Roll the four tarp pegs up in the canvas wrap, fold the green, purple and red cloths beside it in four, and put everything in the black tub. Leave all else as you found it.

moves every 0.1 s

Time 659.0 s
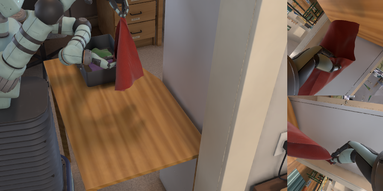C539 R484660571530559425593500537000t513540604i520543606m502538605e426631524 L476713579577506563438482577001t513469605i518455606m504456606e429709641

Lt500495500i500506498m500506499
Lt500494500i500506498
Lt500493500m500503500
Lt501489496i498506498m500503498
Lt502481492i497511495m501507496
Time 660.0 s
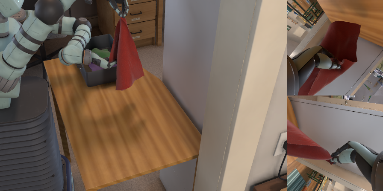C539 R484659571530558425593500537000t513540604i520543606m502538605e426631524 L476713579577506563438482577000t511466606i518460605m504460606e429709641

hold
hold
hold
hold
hold
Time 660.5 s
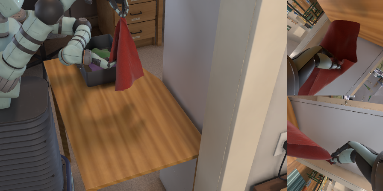C539 R484660571530559425593500537000t513540604i520543606m502538605e426631524 L475713579577506563438482577000t511466606i518460605m504460606e429709641

hold
hold
hold
hold
hold
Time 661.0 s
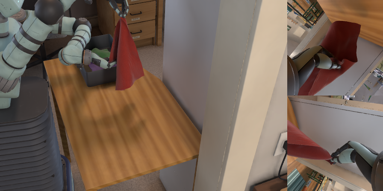C539 R484660571530559425593500537000t513540604i520543606m502538605e426631524 L475713579577506563438482577000t511466606i518460605m504460606e429709641

hold
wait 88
R500498499501498501500 L496497500499501502500
R502498499501495502500 L493496501498502503500
R503499499502494502500 L491496501497501504500
R503499499502493502500 L490496500496501505500e500500503
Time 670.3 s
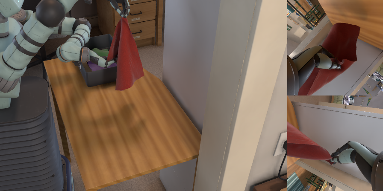C539 R485660570534561428590502544000t513540604i519543606m502538605e427632521 L473713580578512562441482578000t511466606i518460605m504460606e429710642

R504499500502492503500 L489495500496502506500
R505499501502492504500 L488494500496502506500
R505499502502491504500 L487494500496502507500
R505500504502491504500 L487494499496502507500
R505500505502490504500 L486493499496502507500
